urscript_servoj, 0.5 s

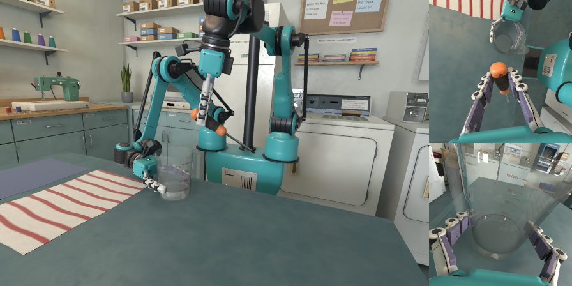R joints 17 53 161 77 101 88, 528 -73 42, 10 97 -22, 99 -10 0, 110. L joints -8 26 89 15 97 119, 574 36 272, -15 -24 -96, -92 -32 22, 32. Torso joints 13. Camera 1098 300 344, -89 -39 -24, -41 91 3
servoj([0.2931, 0.9333, 2.8059, 1.3450, 1.7580, 1.5289]) # right
rq_move(14) # right
servoj([-0.1377, 0.4609, 1.5584, 0.2619, 1.6847, 2.0750]) # left
rq_move(185) # left
set_torso([0.013])

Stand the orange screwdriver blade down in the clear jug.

servoj([0.2932, 0.9330, 2.8053, 1.3437, 1.7579, 1.5294]) # right
rq_move(22) # right
servoj([-0.1838, 0.3106, 1.5400, 0.6395, 1.5692, 1.7509]) # left
rq_move(255) # left
